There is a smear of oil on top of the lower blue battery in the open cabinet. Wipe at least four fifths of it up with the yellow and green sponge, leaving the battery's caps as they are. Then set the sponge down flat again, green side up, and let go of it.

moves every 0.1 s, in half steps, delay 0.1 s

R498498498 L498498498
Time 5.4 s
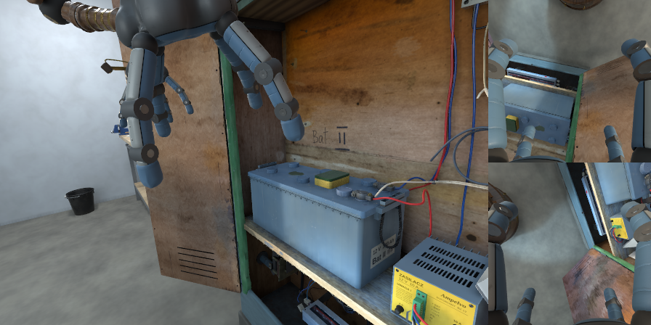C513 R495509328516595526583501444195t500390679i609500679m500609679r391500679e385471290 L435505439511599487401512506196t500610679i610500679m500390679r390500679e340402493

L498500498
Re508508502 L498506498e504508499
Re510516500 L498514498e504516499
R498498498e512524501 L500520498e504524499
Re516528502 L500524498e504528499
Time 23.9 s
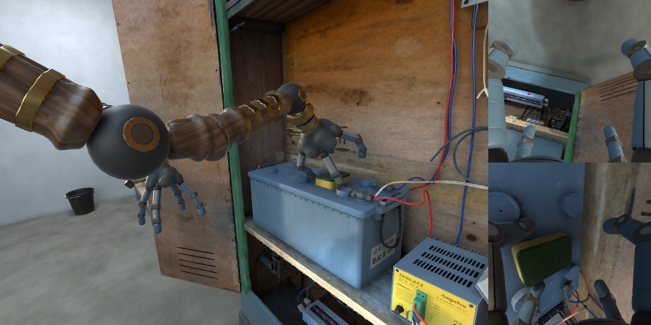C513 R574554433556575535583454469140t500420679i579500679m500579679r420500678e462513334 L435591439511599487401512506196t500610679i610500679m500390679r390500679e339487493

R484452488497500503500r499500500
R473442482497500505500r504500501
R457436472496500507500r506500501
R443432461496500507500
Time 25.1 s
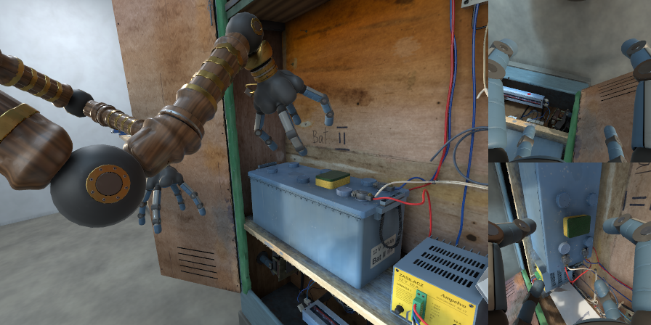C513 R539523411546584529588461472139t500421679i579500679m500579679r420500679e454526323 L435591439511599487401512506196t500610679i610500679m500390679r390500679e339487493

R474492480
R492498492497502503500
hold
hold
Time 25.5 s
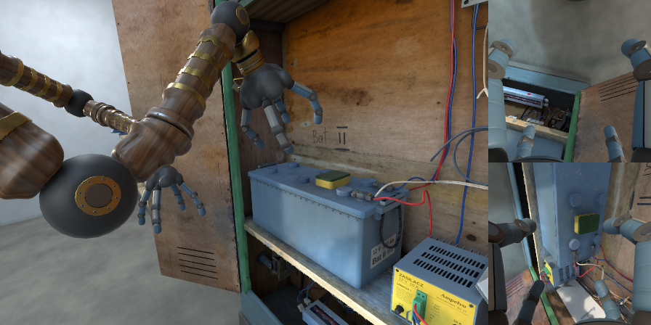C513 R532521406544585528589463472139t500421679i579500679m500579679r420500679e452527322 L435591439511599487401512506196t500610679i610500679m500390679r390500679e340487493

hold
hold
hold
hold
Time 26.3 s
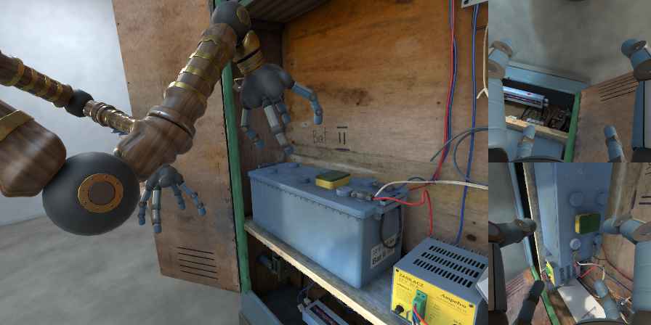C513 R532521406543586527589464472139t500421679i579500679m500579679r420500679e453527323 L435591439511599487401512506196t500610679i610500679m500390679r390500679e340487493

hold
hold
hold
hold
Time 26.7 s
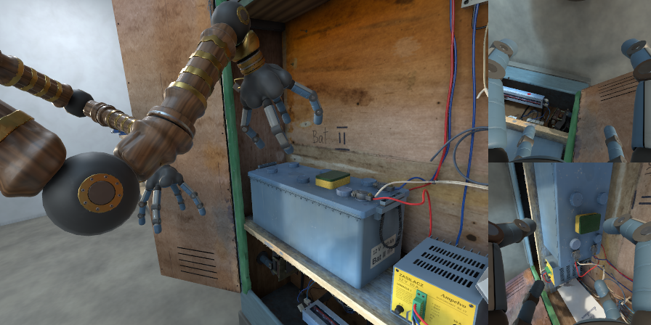C513 R532521406544586527589464472139t500421679i579500679m500579679r420500679e453527323 L435591439511599487401512506196t500610679i610500679m500390679r390500679e340487493

hold
hold
hold
hold
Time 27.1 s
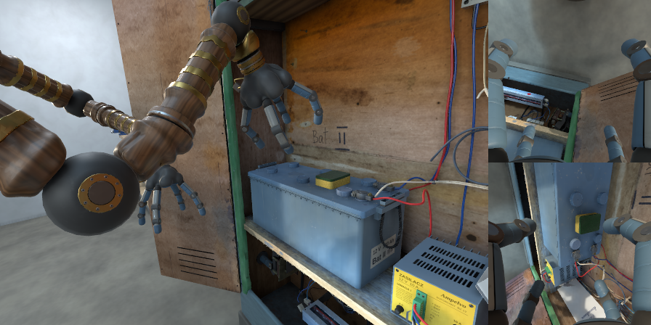C513 R532521406544586527589464472139t500421679i579500679m500579679r420500679e453527323 L435591439511599487401512506196t500610679i610500679m500390679r390500679e340487493

done
